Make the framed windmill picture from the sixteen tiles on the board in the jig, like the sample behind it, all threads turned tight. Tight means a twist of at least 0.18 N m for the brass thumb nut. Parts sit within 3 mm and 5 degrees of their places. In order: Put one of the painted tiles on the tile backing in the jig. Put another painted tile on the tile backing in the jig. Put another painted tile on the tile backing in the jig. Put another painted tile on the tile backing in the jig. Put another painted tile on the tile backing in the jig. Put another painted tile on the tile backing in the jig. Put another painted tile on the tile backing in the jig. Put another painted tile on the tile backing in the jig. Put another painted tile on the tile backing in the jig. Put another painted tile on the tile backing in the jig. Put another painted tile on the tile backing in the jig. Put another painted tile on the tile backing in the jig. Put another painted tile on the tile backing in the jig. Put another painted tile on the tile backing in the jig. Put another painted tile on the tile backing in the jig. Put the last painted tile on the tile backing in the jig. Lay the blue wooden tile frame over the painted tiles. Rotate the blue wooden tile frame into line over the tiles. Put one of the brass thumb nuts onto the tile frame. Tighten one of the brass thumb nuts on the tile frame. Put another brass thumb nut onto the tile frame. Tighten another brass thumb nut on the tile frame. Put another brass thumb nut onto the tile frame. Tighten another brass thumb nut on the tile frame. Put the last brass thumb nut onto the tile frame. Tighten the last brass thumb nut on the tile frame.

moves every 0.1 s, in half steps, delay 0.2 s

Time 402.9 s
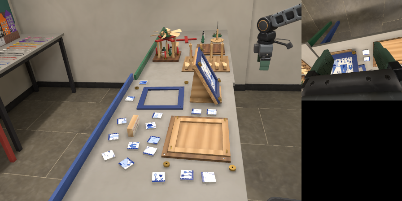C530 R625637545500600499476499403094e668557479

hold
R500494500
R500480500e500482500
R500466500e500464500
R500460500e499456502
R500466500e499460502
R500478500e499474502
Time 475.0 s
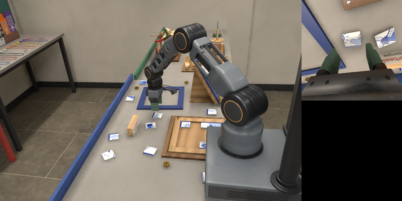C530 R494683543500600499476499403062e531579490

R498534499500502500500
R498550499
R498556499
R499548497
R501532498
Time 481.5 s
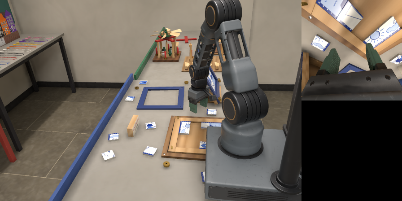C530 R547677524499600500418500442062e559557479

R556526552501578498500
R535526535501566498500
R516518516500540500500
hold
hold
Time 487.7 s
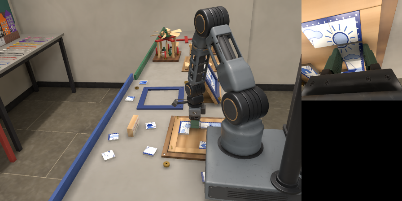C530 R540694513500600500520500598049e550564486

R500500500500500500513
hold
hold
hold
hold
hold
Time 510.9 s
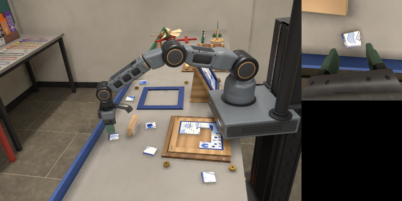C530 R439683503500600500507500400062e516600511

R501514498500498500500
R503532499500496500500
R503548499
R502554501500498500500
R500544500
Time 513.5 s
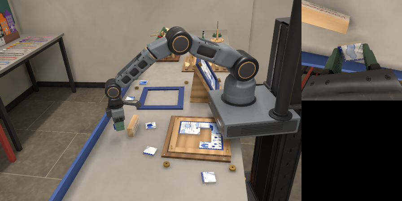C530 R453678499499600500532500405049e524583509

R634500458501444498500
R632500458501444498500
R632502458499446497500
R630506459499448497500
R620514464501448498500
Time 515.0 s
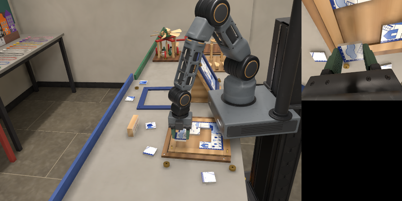C530 R519683478500600500598500479049e553558497

R508528509
R506532506
R503528505
R501522503
R502518501
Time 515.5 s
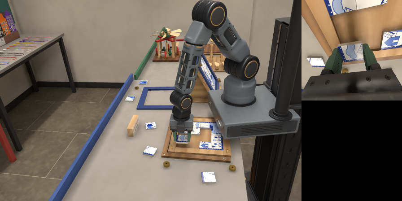C530 R521688480500600500598500480049e549561496

R500516500
R497510501
R494504500
R495502496
R496500492
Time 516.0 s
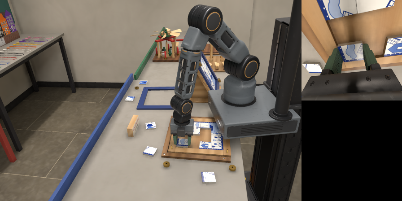C530 R521693480500600500598500480049e545564494

R498500493
hold
hold
R500500500500500500513
hold
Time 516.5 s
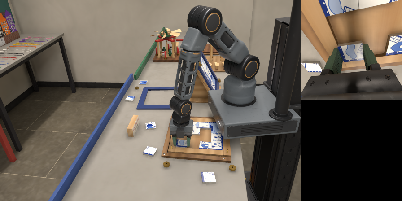C530 R520694479500600500598500480049e545564493

hold
hold
hold
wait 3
R500472500
R494444500500502500500
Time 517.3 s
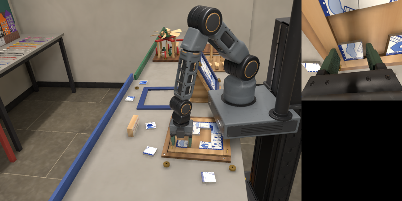C530 R520694479500600500598500480062e545564493

R468426496500506500500
R434426491500510500500
R402452484500514500500
R386484481500516500500
R391510480500516500500
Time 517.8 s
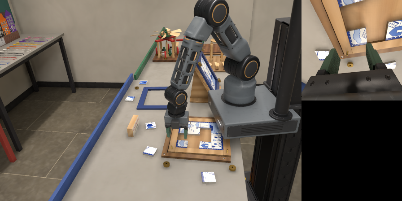C530 R513680478500600500597500476062e552558499

R406520484500516500500
R434526491500514500500
R458526494499512502500
R480516496
hold
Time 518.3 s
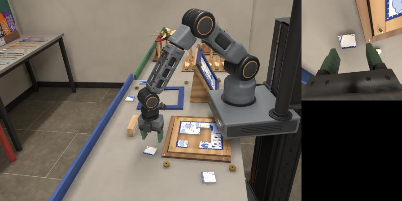C530 R487681474501600500593499462062e539568497

hold
R502500501500500500500
R500502500
R500516500
R498534499
R498550499
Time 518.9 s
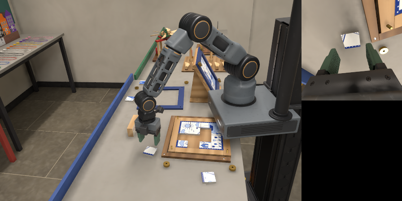C530 R485683473500600500592500460062e537571496

R498556499
R502546501
R500532500
R500516500
hold
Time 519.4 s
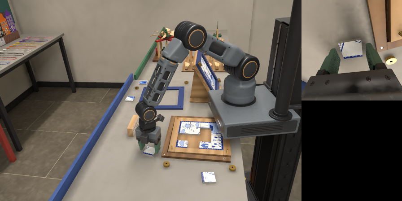C530 R485695473501600500592500460062e532578494

hold
hold
R500500500500500500493
hold
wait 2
R500498500500500500493
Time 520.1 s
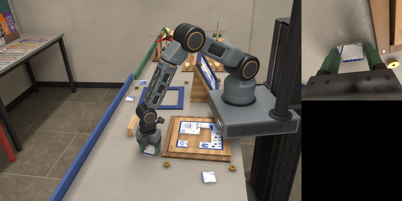C530 R485697473500600500592500460062e531579493

R500498500500500500493
R500500500500500500493
hold
R500496500
R502474501500500500493
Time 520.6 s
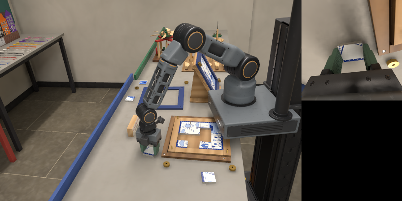C530 R485697473500600500592500460049e531579493

R506448502500498500500
R528422503500496500500
R558414504500492500500
R589434506500490500500
R613464508501488498500
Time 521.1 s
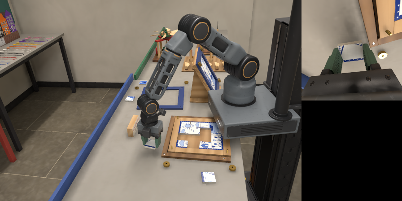C530 R489684473500600500592500462049e536571495

R624488508501486498500
R624502508500486500500
R611514508500488500500
R597520507501488498500
R568524506499490497500
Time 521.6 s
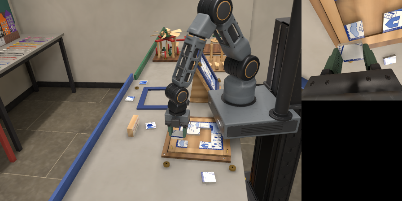C530 R519678475499600500596501473049e555556498

R543524504499492497500
R520514503
R506504500500498500500
R500500500
hold
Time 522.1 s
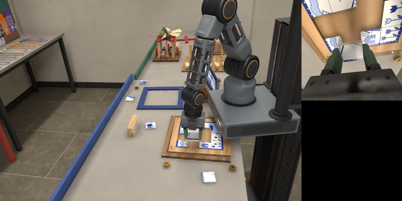C530 R532683477501600500598499479049e559555496

hold
R501508503500500494500
R503518505497500489500
R501528504497500489500
R501532503497500489500
R501528503
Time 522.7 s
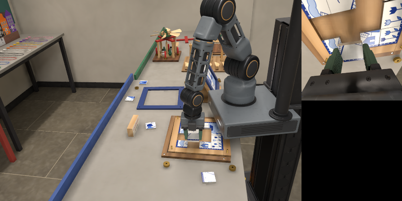C530 R533685477504600499598495480049e556556495

R501520503
R500516500
R499512497
R497506497
R494502494
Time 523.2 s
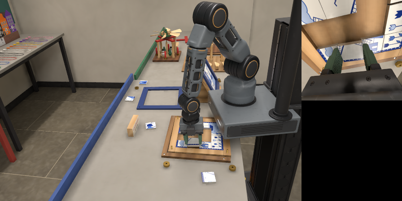C530 R533691477509600498597490480049e550561493

R496502494501500504500
R499504497503500509500
R500506500504500514500
R503506499502500513500
hold
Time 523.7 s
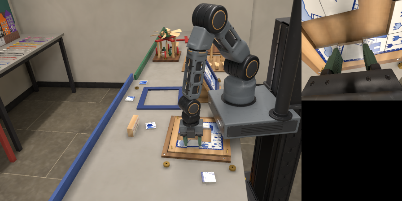C530 R532693476506600499598494480049e549562491

hold
hold
R500500500500500500513
hold
hold
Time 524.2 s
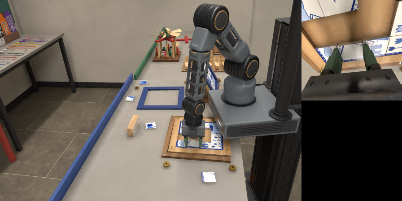C530 R532694476500600500598500480049e550562490

hold
hold
hold
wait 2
R500474500
R500448494500498500500
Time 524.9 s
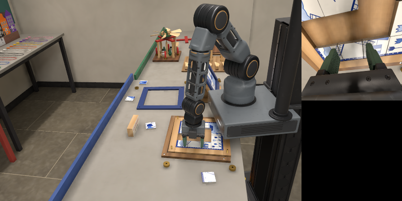C530 R532694476500600500598500480062e550562490

R506430468500496500500
R512428439500494500500
R516448408500492500500
R520476389500490500500
R523496381500488500500
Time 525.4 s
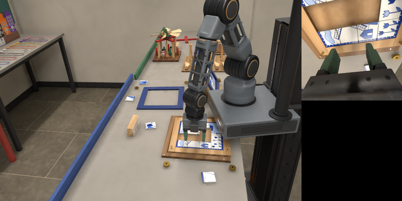C530 R534680470500600500598500483062e562554494

R522506383500488500500
R520514395498490499500
R516522413499490497500
R512526439499490497500
R506524462498492499500
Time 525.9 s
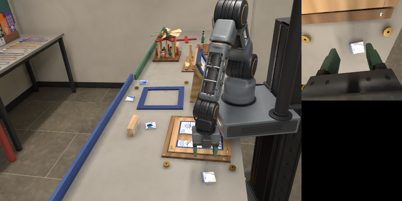C530 R539678440500600500600501492062e566559481

R504516482
hold
hold
hold
R497516501
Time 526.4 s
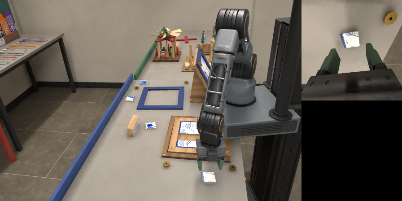C530 R541683431500600500600500498062e565564474

R496534501500502500500
R496550501
R497556501
R499548502
R500532500
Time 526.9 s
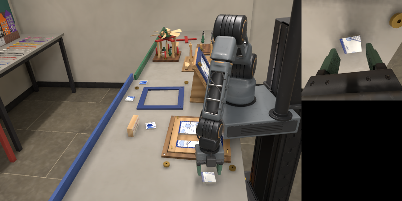C530 R540691431500600500600500497062e563568470

R500516500
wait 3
R500498500500500500493
hold
R500500500
hold
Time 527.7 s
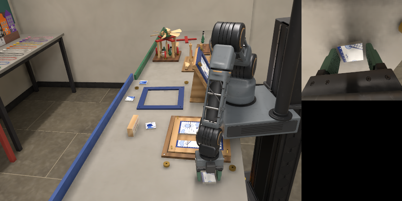C530 R540697431500600500600500497062e561573467

hold
R500500500500500500493
hold
R500500500500500500493
hold
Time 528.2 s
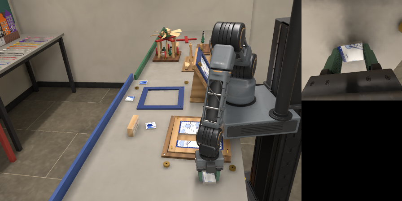C530 R540697431500600500600500497050e561573467

R500500500500500500493
R499486502
R499460502
R494432517500502500500
R487414546500504500500
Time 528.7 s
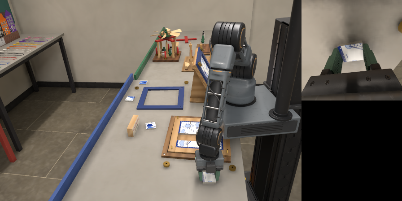C530 R540696431500600500600500497049e561572467

R477422577500506500500
R470450604502508501500
R465476617502508501500
R463492623502508501500
R463502625502510501500
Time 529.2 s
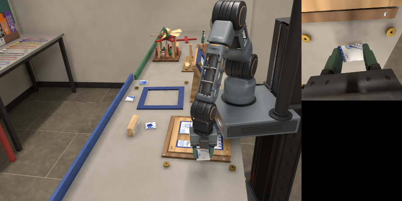C530 R536678446500600500600500493049e564558484

R462506626500510500500
R466510620500508500500
R471518606502508501500
R475524582502508501500
R482526555502506501500
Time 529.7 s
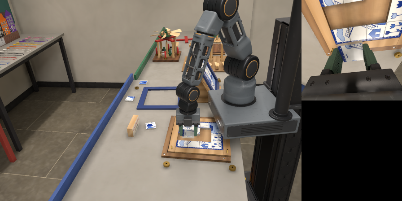C530 R526678478500600499599499485049e560553500

R492520531502504501500
R498510512
hold
hold
R500510500507500498500
